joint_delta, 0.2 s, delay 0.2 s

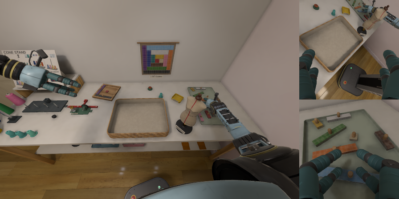R joints 8 45 0 54 21 -20 121, 520 -680 63, 66 -49 -57, -59 -80 0, 24, tips 19 -20 131, 19 20 131, -19 20 131, -19 -21 131. L joints 74 51 -49 84 -63 90 -108, 523 174 435, 2 -74 -68, -82 -40 41, 112, tips 19 66 131, 19 -66 131, -19 -66 131, -19 66 131. Torso joints 778. Base. Camera 130 -25 698, 65 -21 -73, -31 -95 0

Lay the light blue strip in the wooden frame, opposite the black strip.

R528492478447514533481486t500508500i500492500m500493500r500508500 B500500500
